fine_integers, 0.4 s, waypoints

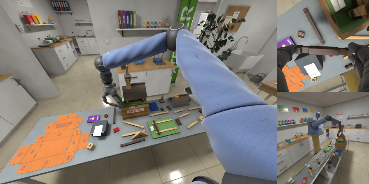R 743 63 224, 1 0 -100, -55 -83 0, 124, tips 0 -75 177, 15 69 179, -15 76 178. Base. Camera 143 -22 778, 77 -18 -61, -22 -97 0
74266,6344,22440,30071,-9062,120,12447,0,-7453,17744,1517,6925,17927,-1517,7563,17831,0,0,0

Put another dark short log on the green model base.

65193,-5345,20140,28331,-13368,-13,10981,0,-6439,17874,1517,6572,18011,-1517,6264,18031,3,2,2
